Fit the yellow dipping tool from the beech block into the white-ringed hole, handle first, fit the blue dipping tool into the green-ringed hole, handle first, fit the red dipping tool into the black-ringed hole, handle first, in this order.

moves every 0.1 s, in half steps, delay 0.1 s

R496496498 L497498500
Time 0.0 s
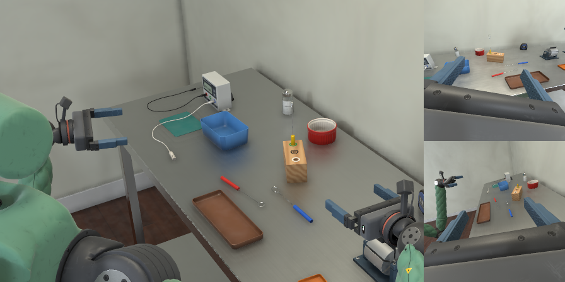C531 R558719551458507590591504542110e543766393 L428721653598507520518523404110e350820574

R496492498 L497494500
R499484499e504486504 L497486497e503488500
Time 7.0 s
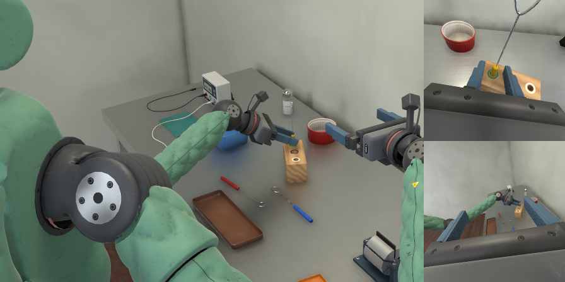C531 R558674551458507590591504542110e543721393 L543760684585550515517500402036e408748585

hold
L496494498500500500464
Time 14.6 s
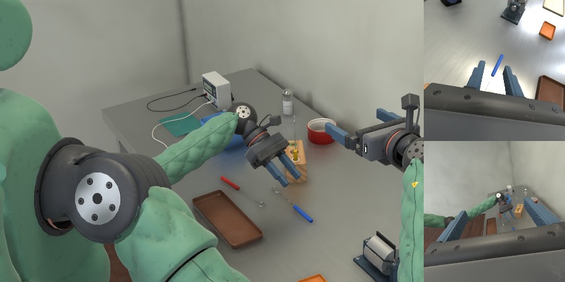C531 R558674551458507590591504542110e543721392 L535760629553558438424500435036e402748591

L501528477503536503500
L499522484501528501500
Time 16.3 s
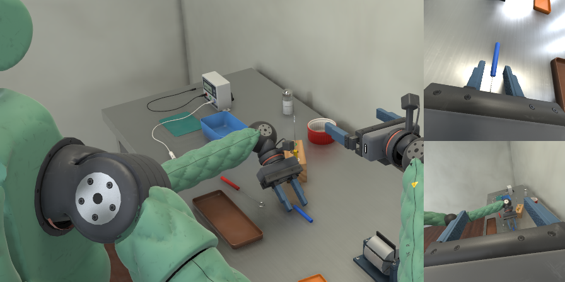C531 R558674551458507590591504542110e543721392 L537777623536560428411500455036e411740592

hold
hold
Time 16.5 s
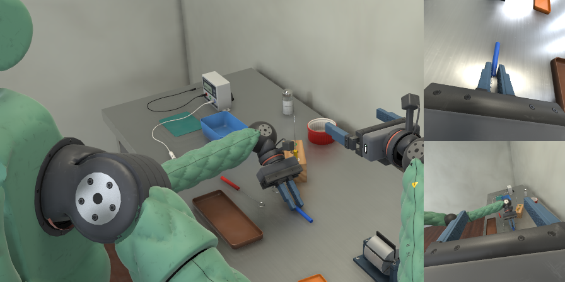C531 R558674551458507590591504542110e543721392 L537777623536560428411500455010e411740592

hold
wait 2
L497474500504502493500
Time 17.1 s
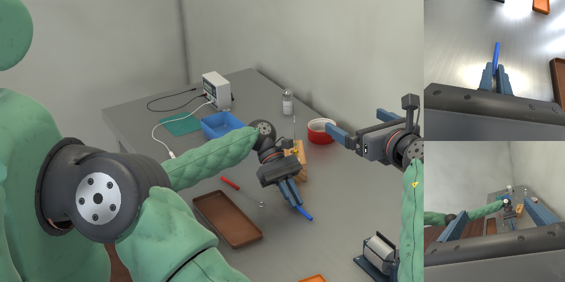C531 R558674551458507590591504542110e543721392 L537773624538560429410504456009e411740592

L497456508522506474500e481504509
L497458511525506471500
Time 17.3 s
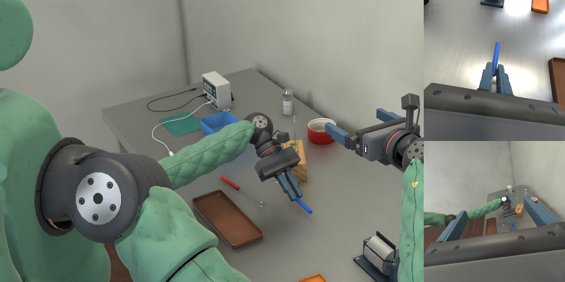C531 R558674551458507590591504542110e543721392 L537769624542562433410515458009e408742593

L497458514525508471500
L494462517528508474500
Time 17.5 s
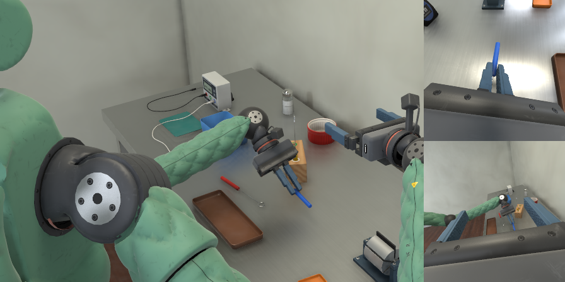C531 R558674551458507590591504542110e543721392 L537764626547563438412528462009e404744594

L494462517530508474500
L492462518530508474500
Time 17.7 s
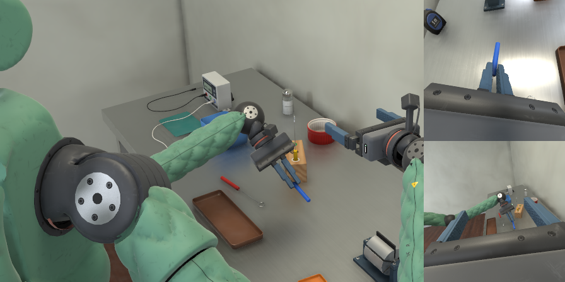C531 R558674551458507590591504542110e543721392 L537761628551564443414541469009e402745595

L491464522530508477500
L491464525532510478500
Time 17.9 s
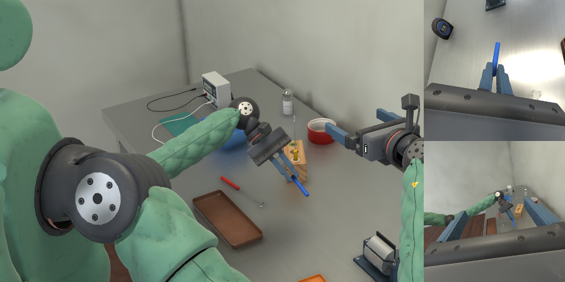C531 R558674551458507590591504542110e543721393 L536757630556565449418552477009e399746595

L489466527532510481500
L488468531533510483500
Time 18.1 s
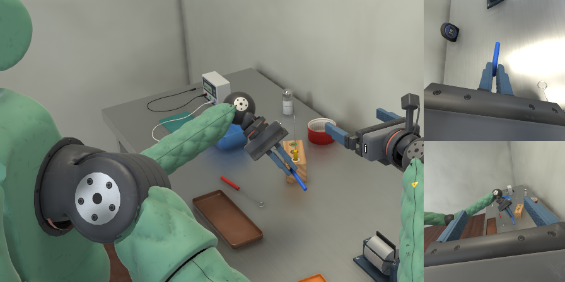C531 R558674551458507590591504542110e543721393 L535754633559567455421560487009e396746597

L489468532533510483500
L486470535536510485500
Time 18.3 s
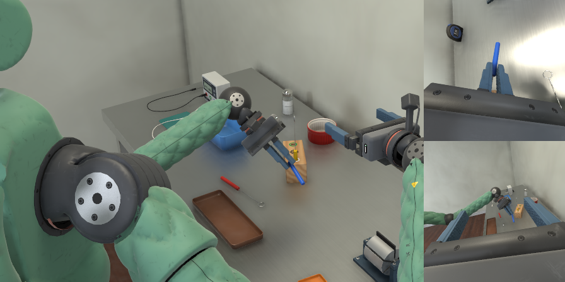C531 R558674551458507590591504542110e543721393 L535751637562568461425566497009e394746599

L488472534536510488500
L488474536536512488500
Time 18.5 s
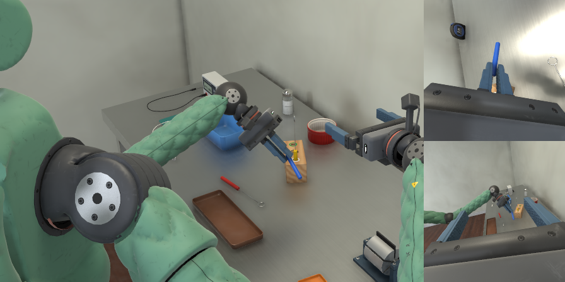C531 R558674551458507590591504542110e543722393 L533748641564570467429570510009e391745601

L488476539534512490500
L488478539536512494500
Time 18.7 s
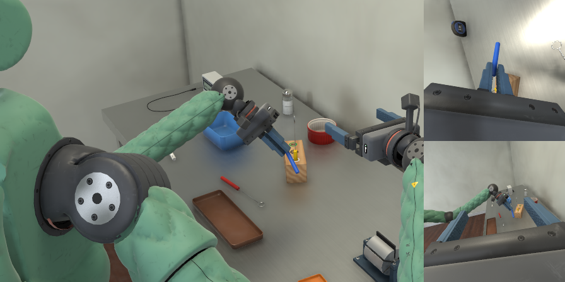C531 R558674551458507590591504542110e543722392 L532745645566570474433571522009e388744604

L488480539537512495500
L489482544537512495500
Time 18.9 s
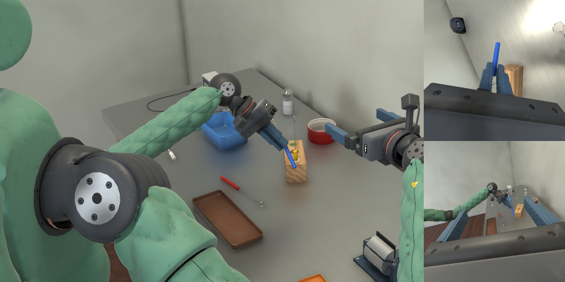C531 R558674551458507590591504542110e543722392 L532744649566572480436568535009e387742607

L489484544537512498500
L490486545538514500500
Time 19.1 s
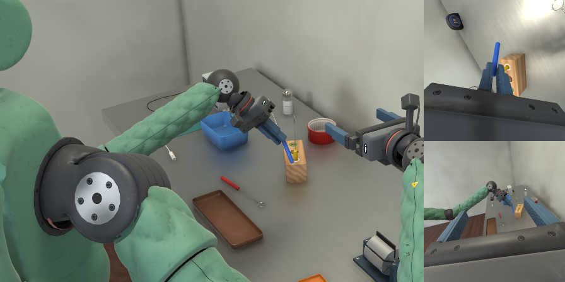C531 R558674551458507590591504542110e543722392 L531742654567573487439564546009e385740610

L492486546537514501500
L494490547535514502500
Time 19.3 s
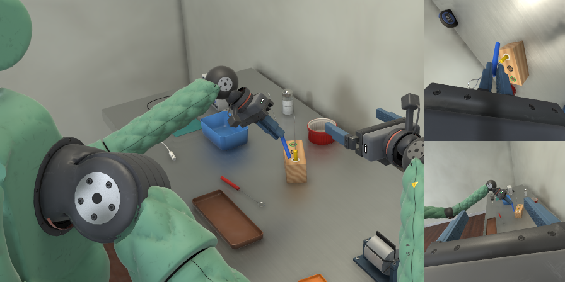C531 R558674551458507590591504542110e543722392 L530741659566575494442556559009e383738612

L496494548535516505500
L500496547537516507500e509458530
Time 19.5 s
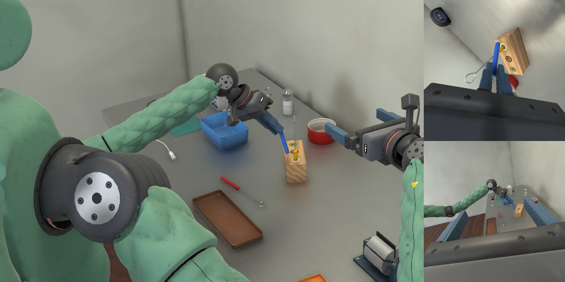C531 R558674551458507590591504542110e543722392 L530740664565576500445548568009e382735615

L503496547535516508500
L507498545534516509500
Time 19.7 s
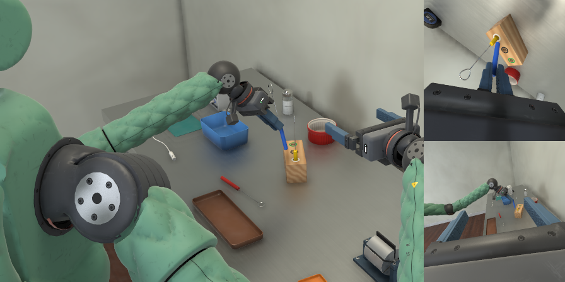C531 R558674551458507590591504542110e543722392 L531741670563577507448536577009e382731619

L513502543534516512500
L519506540534516515500
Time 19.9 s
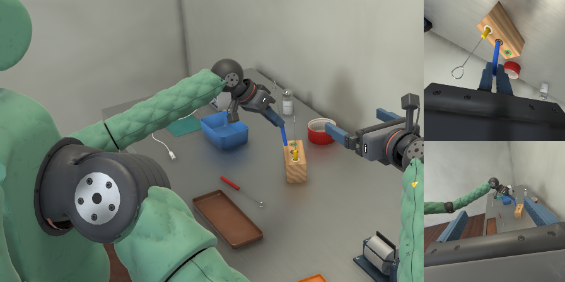C531 R558674551458507590591504542110e543722392 L532741675561578512452524584009e383727621

L523506536531516515500
L528508529524514511500
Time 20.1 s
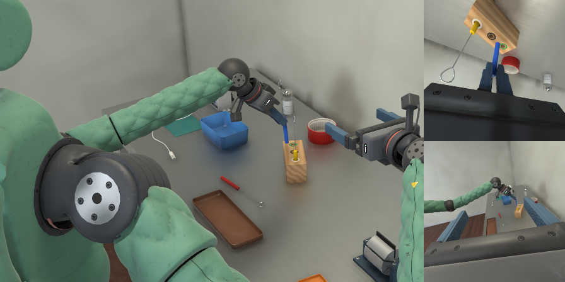C531 R558674551458507590591504542110e543722392 L535742679558580518456511589009e386723623

L526510522515508507500
L515504513507504504500
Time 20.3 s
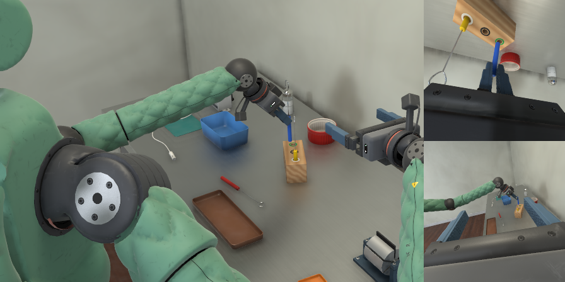C531 R558674551458507590591504542110e543722392 L538744682556580522460503592009e390719623

hold
hold
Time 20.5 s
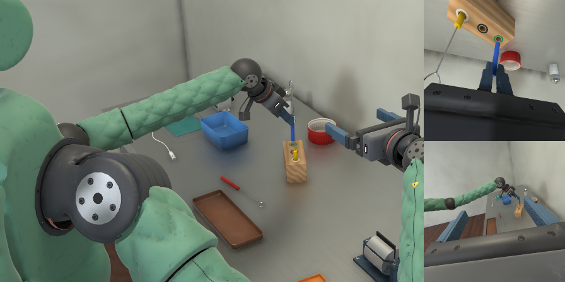C531 R558674551458507590591504542110e543722392 L540744683555581523462500592009e393717623

hold
L497502497
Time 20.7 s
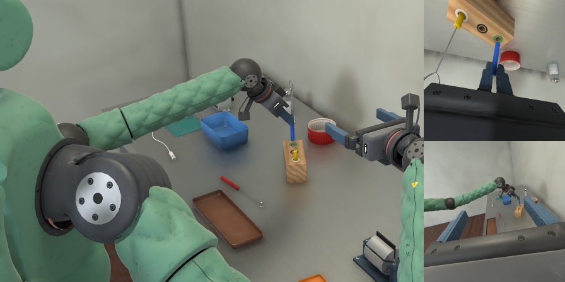C531 R558674551458507590591504542110e543722392 L540744683555580523462500592009e392717623

L499508496
L500512497
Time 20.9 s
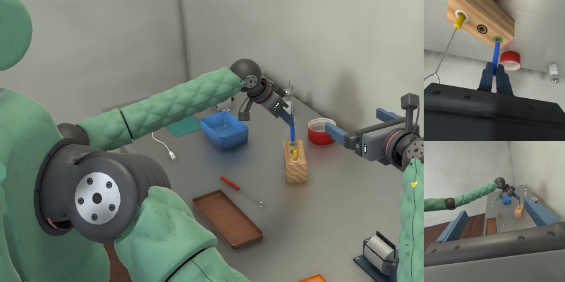C531 R558674551458507590591504542110e543722392 L540745683555580523462500592009e392717623

L499512499
L496514498501500499500
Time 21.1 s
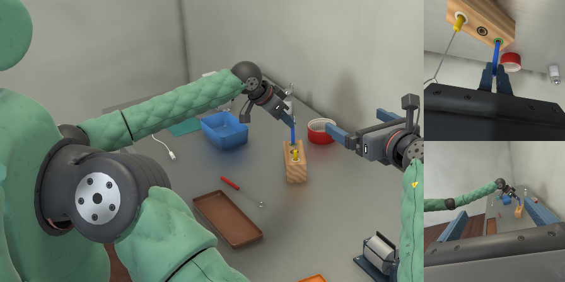C531 R558674551458507590591504542110e543722392 L540747683555580523462500592009e393718623

L496514498
hold
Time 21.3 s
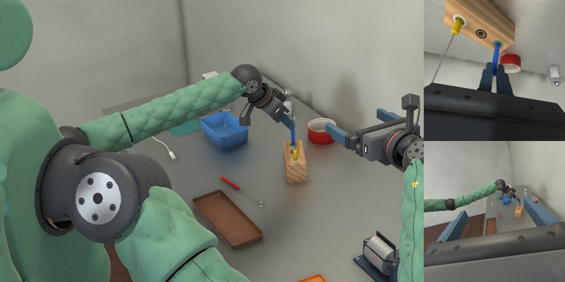C531 R558674551458507590591504542110e543722392 L540749683555580523462500592009e393718622

L499498499500500500500
hold
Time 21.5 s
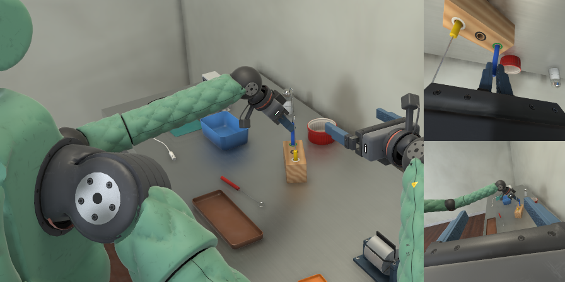C531 R558674551458507590591504542110e543722392 L540750683555580523462500592009e392719622

hold
L496510498
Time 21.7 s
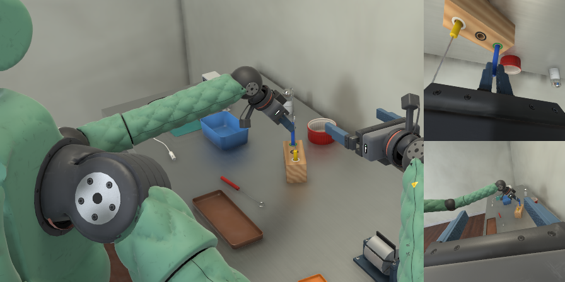C531 R558674551458507590591504542110e543722392 L540750683555580523462500592009e393719622

L496526498
L497538497
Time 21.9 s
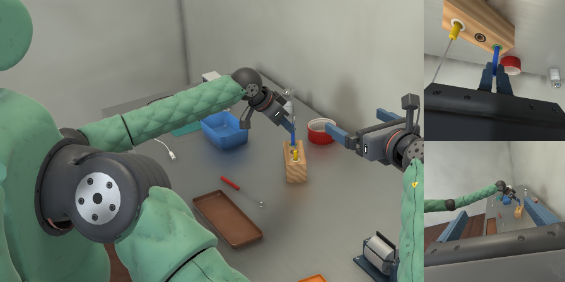C531 R558674551458507590591504542110e543722392 L540752683555580523462500592009e393719621

L499538499
L497532500
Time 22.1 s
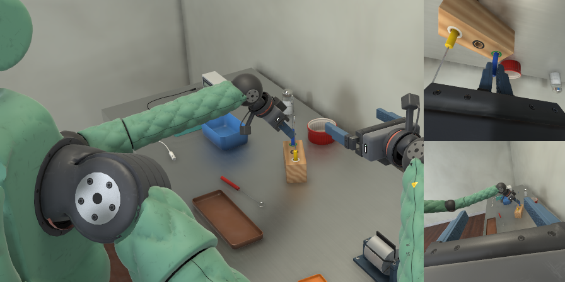C531 R558674551458507590591504542110e543722392 L540756683555580523462500592009e393721620

L497520497
L497508497
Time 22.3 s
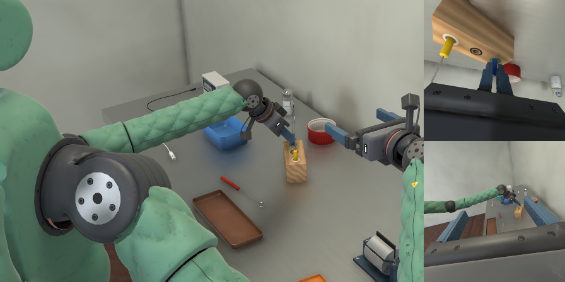C531 R558674551458507590591504542110e543722392 L540760683555580523462500592009e393722619

hold
hold
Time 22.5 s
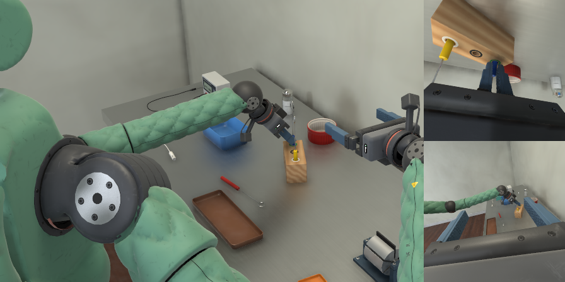C531 R558674551458507590591504542110e543722392 L540760683556580523462500592009e393723619

hold
L496502498499500501517
hold
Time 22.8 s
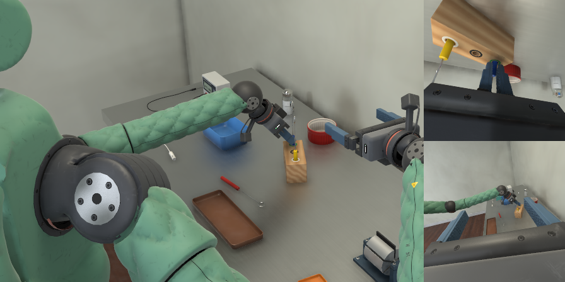C531 R558674551458507590591504542110e543722393 L540760683555580523462500592009e393723619

hold
L499492499
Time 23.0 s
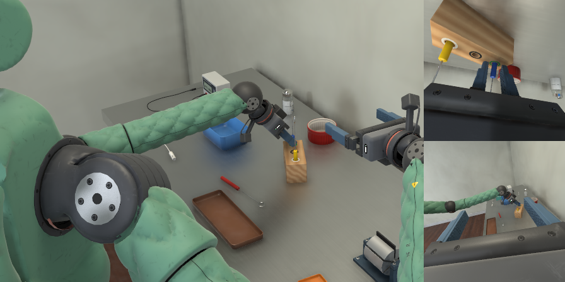C531 R558674551458507590591504542110e543722393 L540761683555580523461500592026e393723619

L487490493
L467486482e476506506
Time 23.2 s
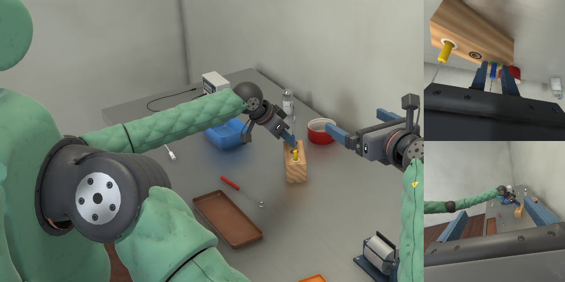C531 R558674551458507590591504542110e543722392 L540761683555580523462500592026e393723619

L454484478506504503500
L455486479514508512500
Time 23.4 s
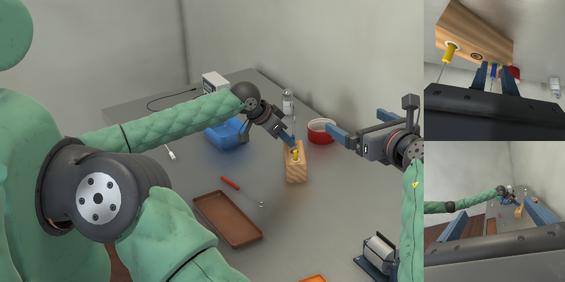C531 R558674551458507590591504542110e543722392 L537760681555580523461500592026e389724620

L464492479519512520500
L471492481522514523500
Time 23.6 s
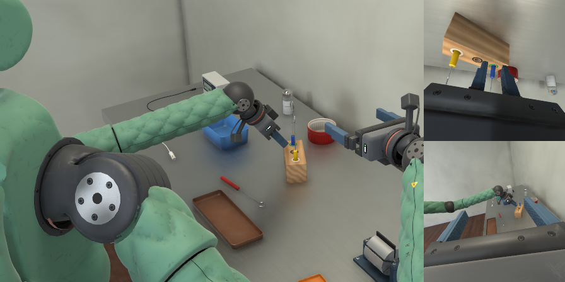C531 R558674551458507590591504542110e543722392 L532759679553581526464494593026e384725622

L472494485522516526509
L471492484520516527500
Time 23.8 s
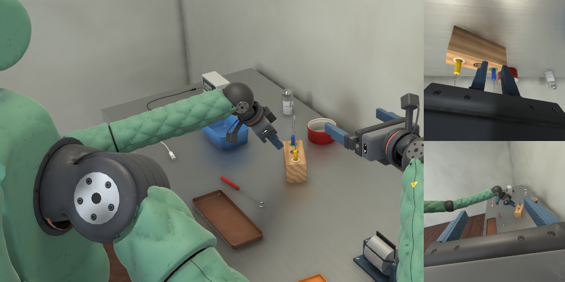C531 R558674551458507590591504542110e543722392 L529758677547583530470483594026e382724623

L471492481519516526500
L469494479518518527500
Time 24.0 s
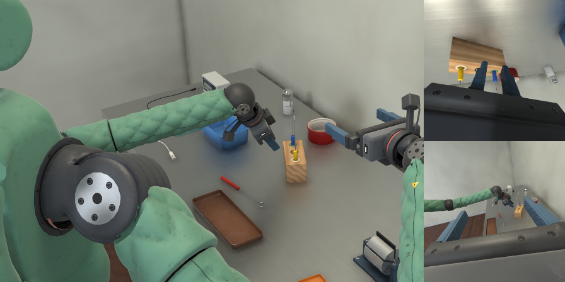C531 R558674551458507590591504542110e543722393 L526758676541585534478473594035e381721625

L469492479516518529500
L471494478516518529500
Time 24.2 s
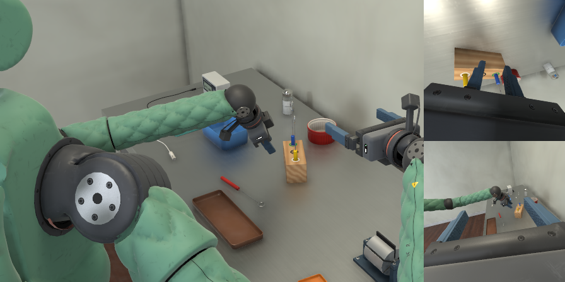C531 R558674551458507590591504542110e543722392 L523757674535586538487464593035e380719627

L472496477515518527500
L472494477515518527500e511470512
